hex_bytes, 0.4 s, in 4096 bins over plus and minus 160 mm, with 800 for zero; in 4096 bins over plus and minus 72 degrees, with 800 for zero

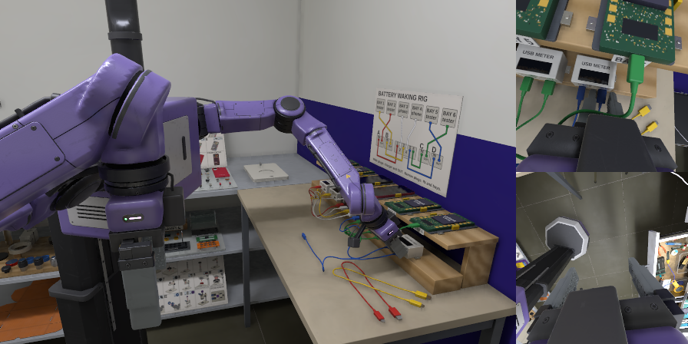R -128 241 333, 0 100 0, 21 0 -98, 94. L 383 487 821, 60 79 15, 24 0 -97, 23. Base. Camera 556, 0 30 95, 100 1 0

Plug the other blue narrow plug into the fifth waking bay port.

8008008008008008000007DB7FE6AD800800800C1B800800800
